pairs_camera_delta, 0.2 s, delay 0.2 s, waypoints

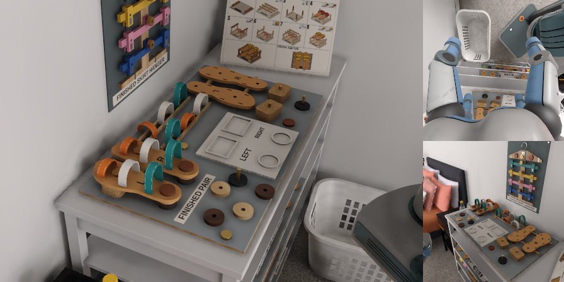R 685 -228 1329, -6 81 59, -89 22 -40, 160, tips 0 -93 158, 93 0 158, 0 93 158, -93 0 158. Base. Camera 876, 6 -81 -59

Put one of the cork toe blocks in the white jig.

position x=-1 y=+0 z=+0 | base forward=+6 left=+0 turn_left=+0.7
